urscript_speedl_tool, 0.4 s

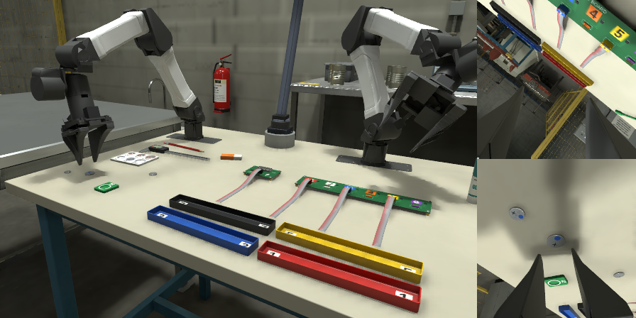R -377 267 809, 24 94 -25, 63 4 77, 35. L 333 169 685, -68 48 -55, 73 49 -48, 75. Camera 304, 0 31 95, 100 -1 0

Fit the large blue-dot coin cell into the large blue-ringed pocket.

speedl(in_tool([-0.004, -0.026, 0.033, -0.19, 0.06, -0.36]), a=5) # right
rq_move(134) # right
speedl(in_tool([0.000, 0.000, 0.000, 0.00, 0.00, 0.00]), a=5) # left
rq_move(0) # left
